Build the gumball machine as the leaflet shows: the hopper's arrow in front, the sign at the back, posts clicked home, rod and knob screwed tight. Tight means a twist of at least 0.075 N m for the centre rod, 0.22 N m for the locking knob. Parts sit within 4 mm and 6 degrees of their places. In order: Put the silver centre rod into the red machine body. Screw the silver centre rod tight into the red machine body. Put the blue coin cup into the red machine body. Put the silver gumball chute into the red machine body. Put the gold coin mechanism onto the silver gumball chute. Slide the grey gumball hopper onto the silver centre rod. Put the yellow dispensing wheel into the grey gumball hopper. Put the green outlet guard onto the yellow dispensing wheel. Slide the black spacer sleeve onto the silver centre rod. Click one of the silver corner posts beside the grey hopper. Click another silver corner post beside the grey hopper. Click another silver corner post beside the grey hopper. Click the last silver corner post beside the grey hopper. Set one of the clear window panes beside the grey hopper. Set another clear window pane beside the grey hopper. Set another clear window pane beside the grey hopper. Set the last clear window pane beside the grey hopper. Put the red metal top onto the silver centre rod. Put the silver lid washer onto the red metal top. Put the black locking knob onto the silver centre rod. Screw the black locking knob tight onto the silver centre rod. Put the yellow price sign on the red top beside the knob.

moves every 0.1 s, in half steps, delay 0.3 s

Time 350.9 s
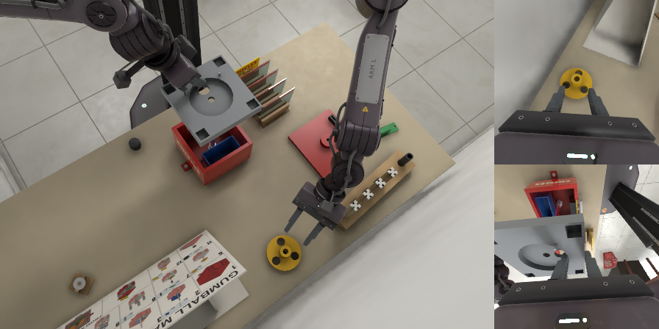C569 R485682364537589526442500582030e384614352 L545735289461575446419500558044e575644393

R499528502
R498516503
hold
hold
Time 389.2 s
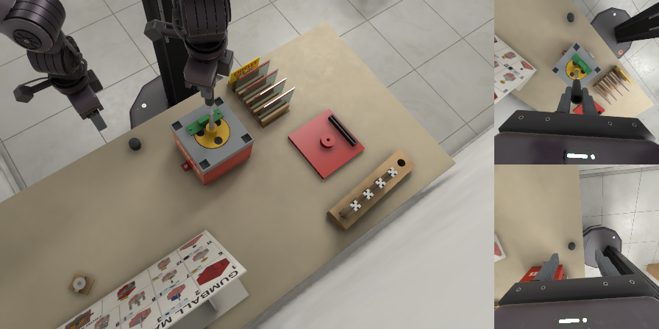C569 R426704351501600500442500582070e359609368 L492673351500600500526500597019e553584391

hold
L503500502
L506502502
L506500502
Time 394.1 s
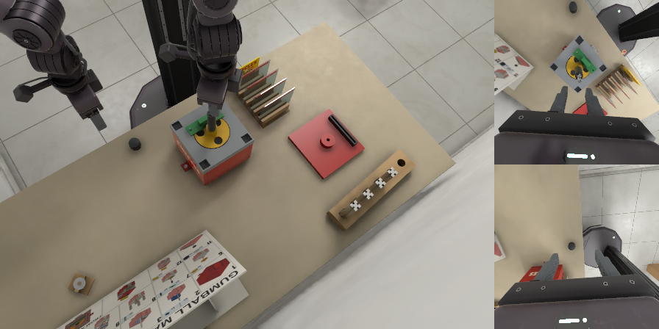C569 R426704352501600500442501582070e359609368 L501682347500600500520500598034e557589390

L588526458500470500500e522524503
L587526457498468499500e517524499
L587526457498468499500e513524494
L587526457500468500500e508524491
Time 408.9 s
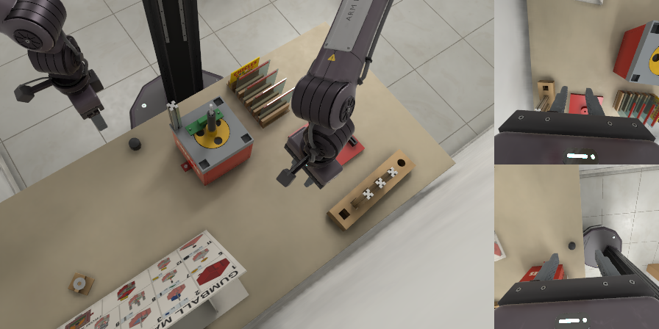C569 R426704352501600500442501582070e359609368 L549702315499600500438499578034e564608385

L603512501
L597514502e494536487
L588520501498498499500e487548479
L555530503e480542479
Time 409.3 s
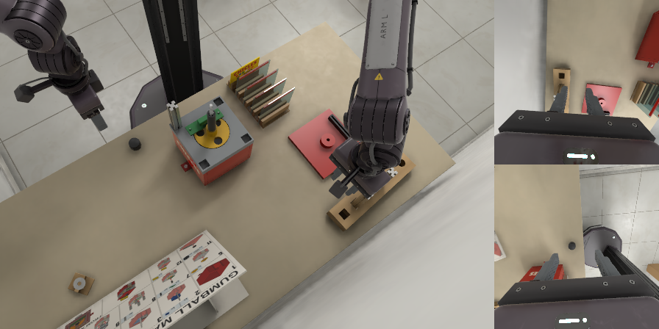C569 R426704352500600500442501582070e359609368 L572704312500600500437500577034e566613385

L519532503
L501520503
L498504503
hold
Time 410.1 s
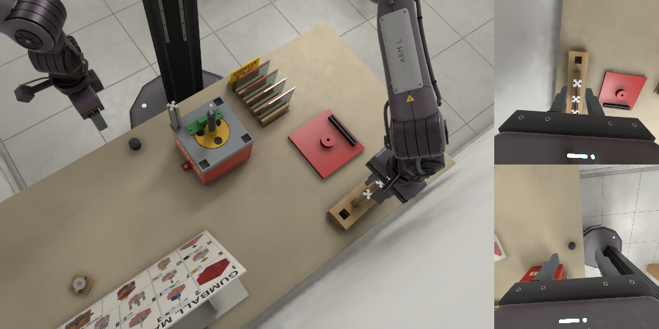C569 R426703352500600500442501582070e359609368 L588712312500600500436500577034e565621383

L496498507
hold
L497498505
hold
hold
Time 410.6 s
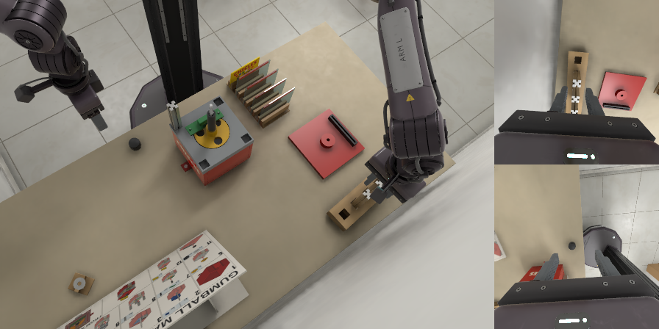C569 R426703352500600500442501582070e359609368 L588712313500600499436500577034e566621383

L498512503
L498526503
L497542505
L499550504
L499554504
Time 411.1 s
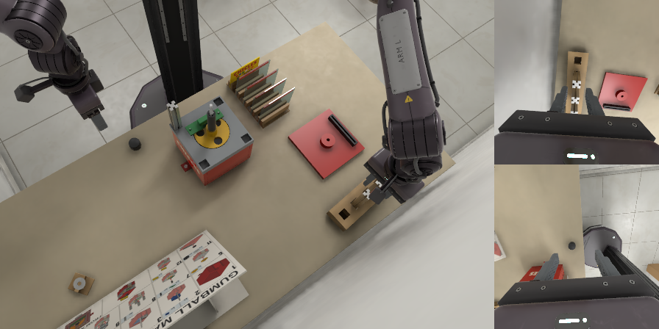C569 R426704352500600500442501582070e359609368 L588715312500600500436500577034e565623382

L499548504
L498536503
L497522505500500500500
L498510506
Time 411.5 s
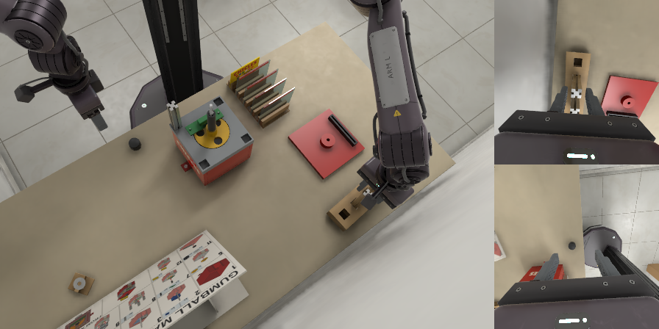C569 R426704352500600500442500582070e359609368 L588726313500600500436500577034e563630381

hold
hold
L497496505500500500466
hold
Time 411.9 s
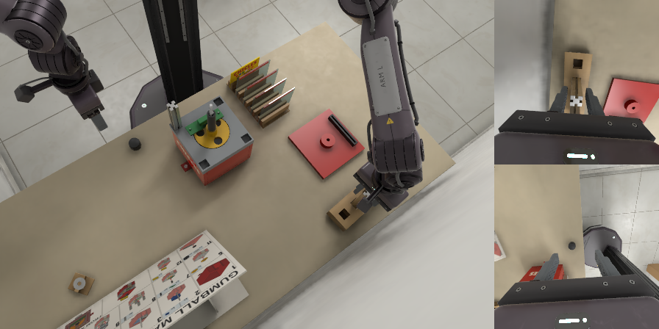C569 R426703352500600500442501582070e359609368 L588730313500600500436500577034e562633380

hold
hold
hold
hold
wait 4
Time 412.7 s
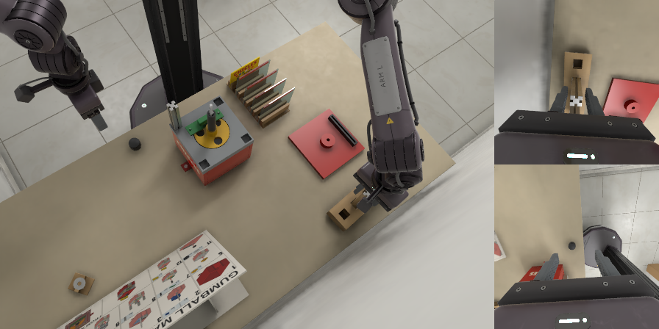C569 R426704352500600500442501582070e359609368 L588730312500600500436500577020e562632380

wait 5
L498498506
hold
hold
L499484504e492508494
L498466506e498500499
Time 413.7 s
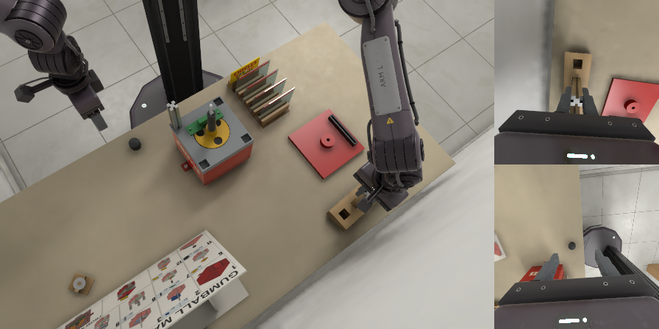C569 R426704352500600500442501582070e359609368 L588730313500600500436500577019e562632380

L494448508
L486438514
L463444531
L441450545e545450544
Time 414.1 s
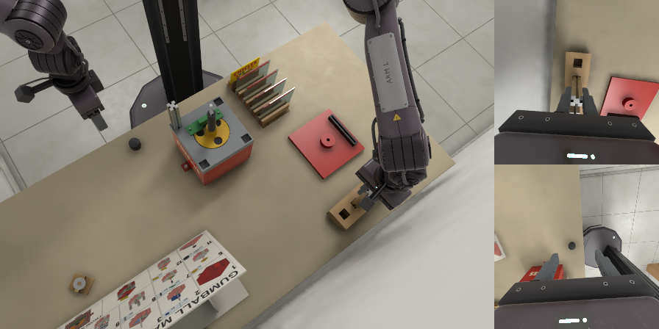C569 R426704351500600500442500582070e359609368 L587723313500600500436500577019e564630382

L426456554500502500500e541458547
L413464558
L410474560502502501500
L408478562502502501500
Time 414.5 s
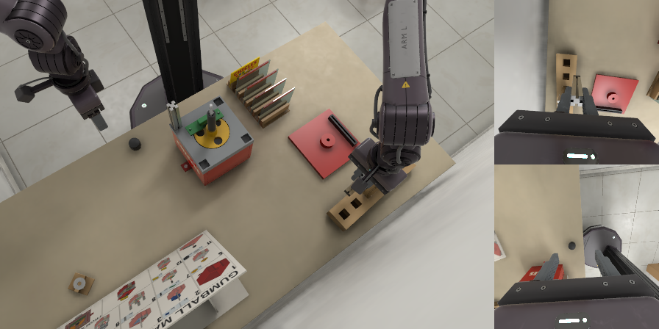C569 R426704352500600500442500582070e359609368 L576712321500600499436501577019e575619392

L407478560502502501500e509482518
L407478563502504501500e501470510
L407480563e497472505
L407480563502502501500e496482499
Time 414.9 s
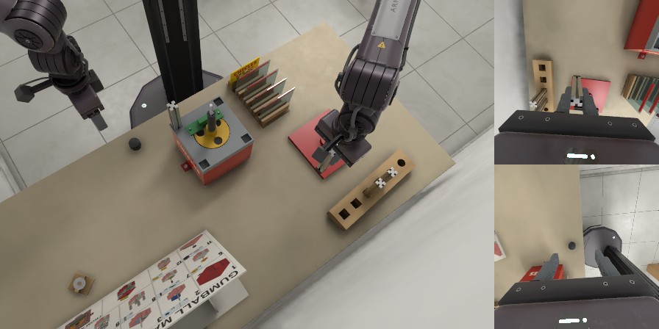C569 R426704352500600500442500582070e359609368 L556707333500600500438501578019e581616400

L408480562502502501500e487476491
L410480560500504500500e483468489
L411480561e479478481
L408478562502502501500e475478476
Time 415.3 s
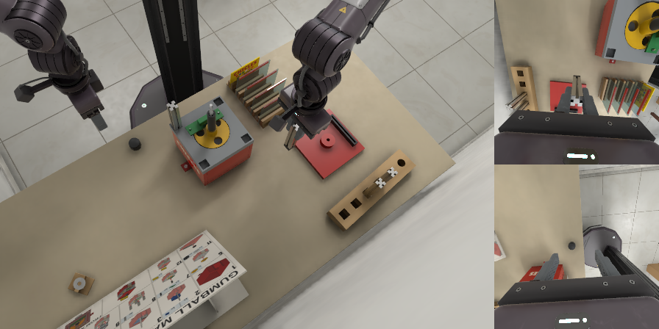C569 R426703352500600500442500582070e359609368 L536702347500600500439500579019e580610401

L408480562502502501500e464466471
L408482562502502501500e459466468
L411484561e457478464
L414488560502502501500e450484460
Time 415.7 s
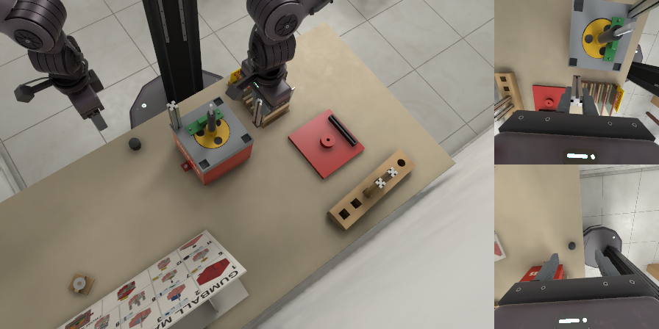C569 R426704352500600500442500582070e359609368 L516698360501600500441501581019e574603397

L434502545
L462516525
L485516512499500502500
hold
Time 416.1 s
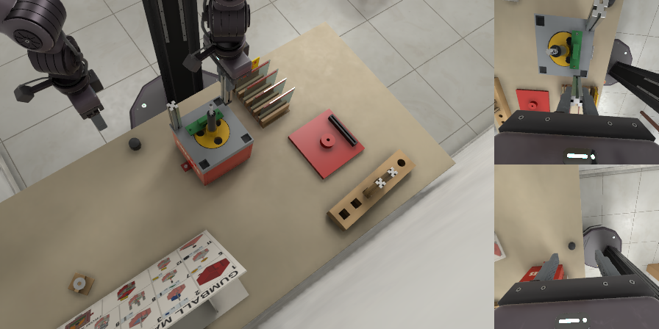C569 R426704352501600500442501582070e359609368 L498696371501600500442500581019e564599389

L502500504
hold
hold
hold
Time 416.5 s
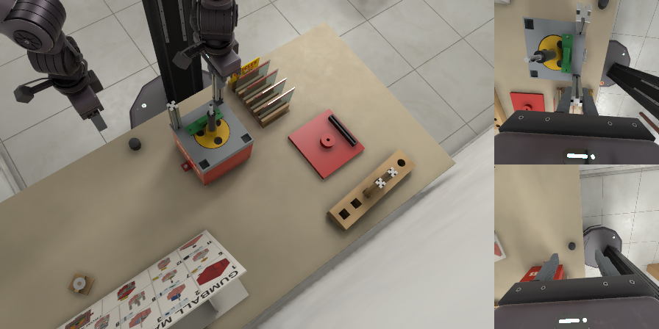C569 R426704351500600500442500582070e359609368 L496698373500600500442500581019e562601387

L503500499
L504500498
hold
hold
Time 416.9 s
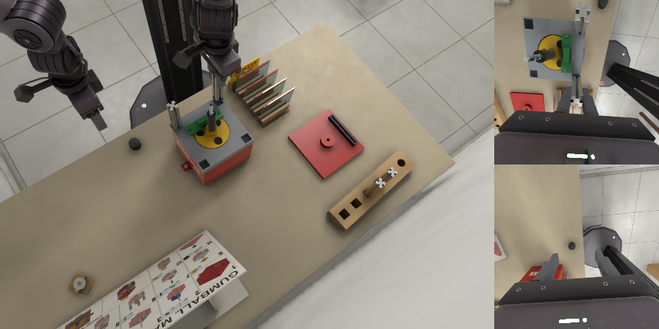C569 R426704352501600500442501582070e359609368 L496698373500600500442500581019e562601387

hold
L501508503
L502516501
L502516501
L499514502
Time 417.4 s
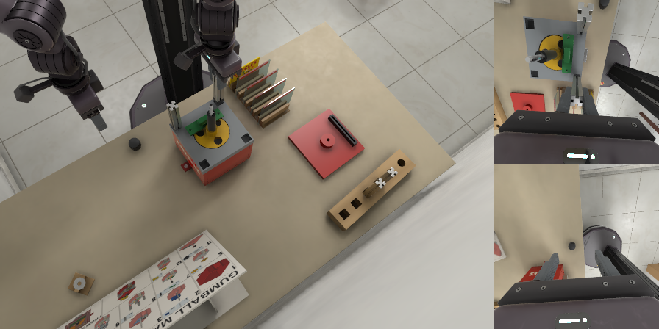C569 R426704352501600500442501582070e359609368 L496699372500600500442500581019e562601386

L499514502
L501514503
L501508503
hold
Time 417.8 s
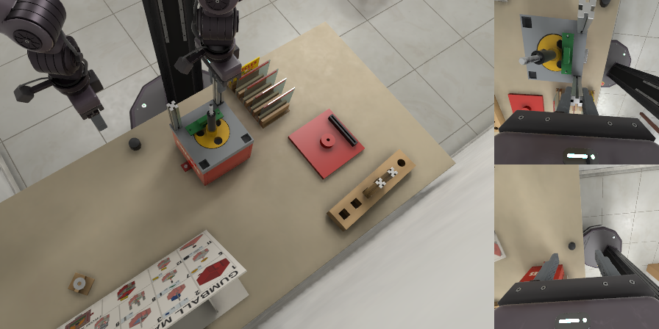C569 R426704352501600500442501582070e359609368 L496703372500600500442500581019e562603385

hold
L502508501
L502516501
L501522503
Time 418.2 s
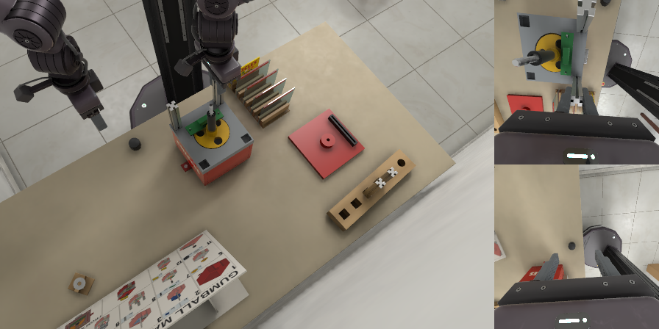C569 R426704352501600500442501582070e359609368 L496704372500600500442500581019e562604385

L501526503
L499526502
hold
hold
L501518503
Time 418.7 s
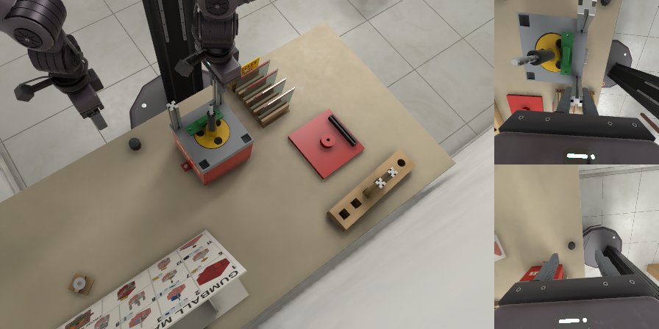C569 R426703352500600500442501582070e359609368 L496704372500600500442500581019e561604384

L501508503
L499500502
L499494502
L499492502
hold
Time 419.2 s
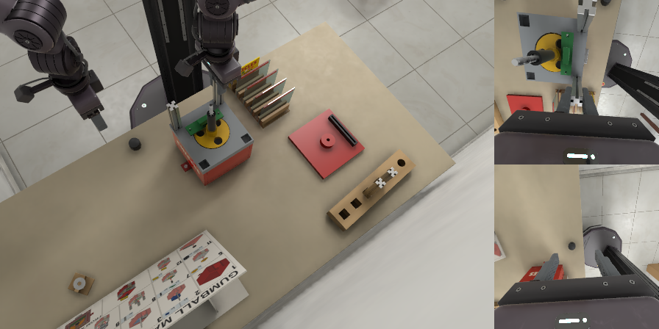C569 R426704351501600500442500582070e359609368 L496704372500600500442500581019e562604385

hold
hold
L501500503
L501504503499500502511
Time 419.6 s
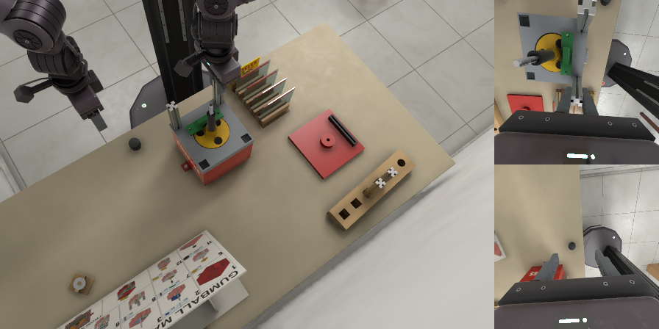C569 R426703351501600500442501582070e359609368 L496704372501600501442500581019e561604384

hold
hold
hold
hold
hold
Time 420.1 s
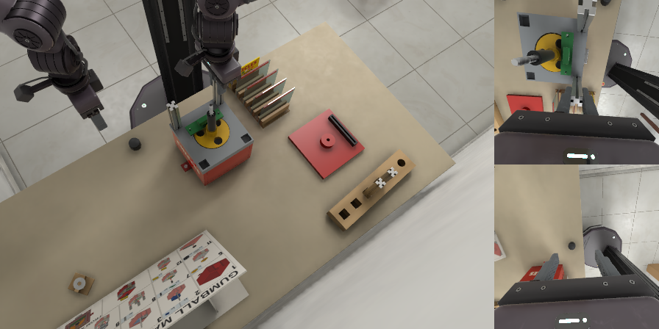C569 R426703352501600500442501582070e359609368 L496704372500600500442500581019e562604384

hold
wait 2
L501486503
L502470501500500500504e502478511
L502454501
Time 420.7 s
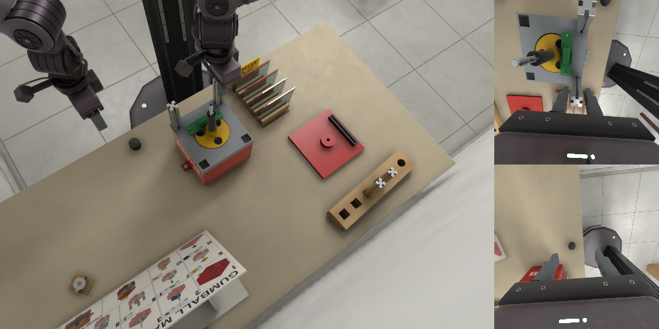C569 R426704352501600500442501582070e359609368 L496704372500600500442500581030e562605384

L507448497
L530462469
L555484438
L569500426500498500500
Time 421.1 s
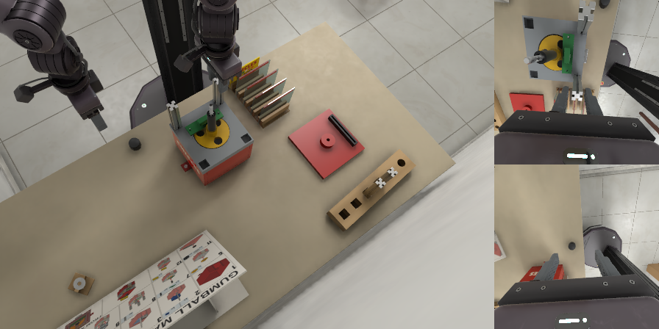C569 R426704352501600500442501582070e359609368 L496697372500600500442500581030e563599388

L573508423e521506516
L575512427498498499500e516506513
L578510434498498499500e515510510
L583512440e513512509
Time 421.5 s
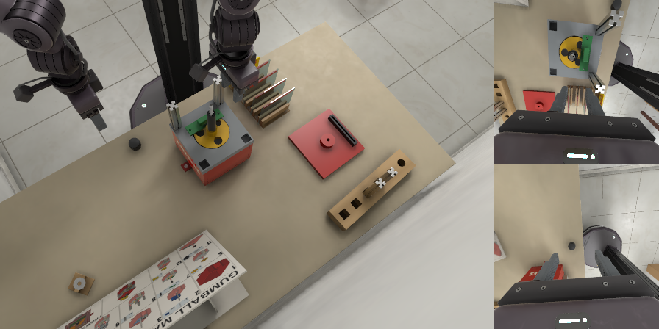C569 R426704351501600500442501582070e359609368 L508694358500600501441499581034e569600393

L587512442498498499500e510510507
L589512446498496499500e508510503
L591512450
L592512453500498500500
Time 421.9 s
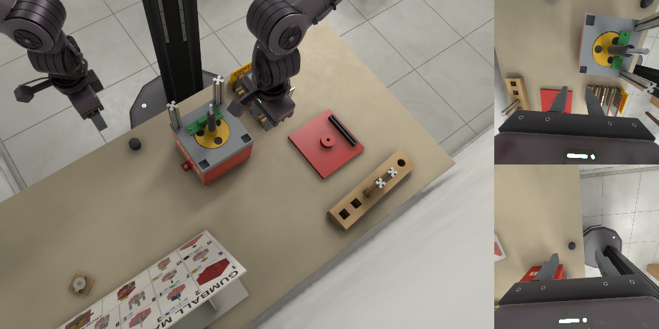C569 R426704352501600500442501582070e359609368 L526697343500600500440499580034e573602396

L593512454500498500500
L594512459498498499500
L597510463498498499500
L598510469498496499500
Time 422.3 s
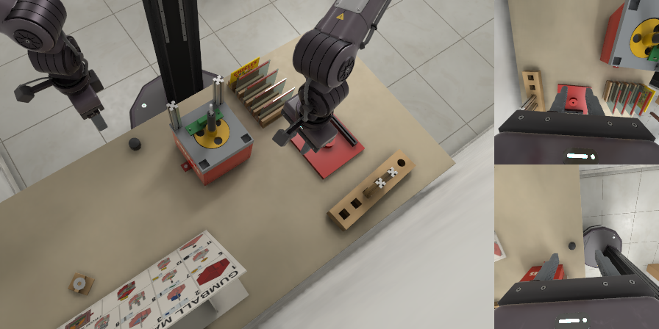C569 R426704352500600500442501582070e359609368 L547700332499600501439499579034e574605396

L600510473
L602512481
L601512486500498500500e489534476
L599516489e486542471
